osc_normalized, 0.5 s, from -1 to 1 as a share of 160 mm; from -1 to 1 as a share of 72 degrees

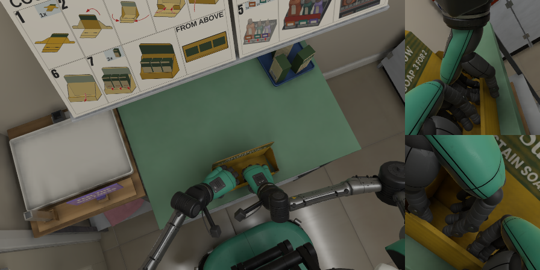R 396 -28 20, -1 -1 -100, 100 -5 -1, 3, tips 15 36 124, 22 54 125, 4 54 126, -12 54 121, -28 53 109. L 412 44 45, 4 -18 -98, -19 96 -18, 14, tips 14 -33 124, 21 -63 126, 4 -62 126, -13 -63 121, -27 -65 109. Base. Camera 327 168 1134, 24 -11 -97, -42 -91 0

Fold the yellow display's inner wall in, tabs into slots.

[0.000, 0.000, 0.000, 0.000, 0.000, 0.000, 1.00, 0.004, 0.006, 0.000, 0.000, 0.000, 0.000, 0.000, 0.000, 0.000, 0.000, 0.000, 0.000, 0.000, 0.000, 0.000, 0.003, -0.003, -0.033, 0.000, 0.000, 0.000, 0.57, 0.022, 0.017, 0.006, 0.000, 0.000, 0.000, 0.000, 0.000, 0.000, 0.000, 0.000, 0.000, -0.013, 0.000, -0.001, 0.000, 0.000, 0.000]
